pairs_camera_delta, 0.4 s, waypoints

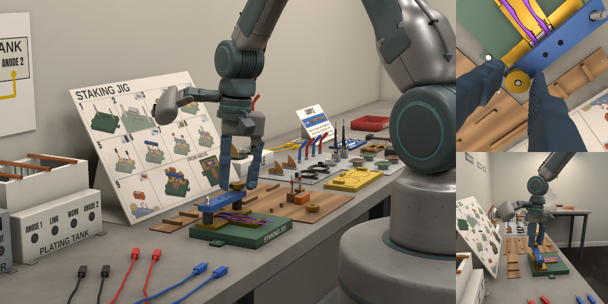R 1 63 1522, -9 97 21, -99 -7 -7, 35. Base. Camera 454, -1 -98 -21

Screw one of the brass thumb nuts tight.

position x=+8 y=+3 z=-13 rotation rx=-0.7 ry=-54.2 rz=-11.8 | base forward=+0 left=+0 turn_left=+0.0
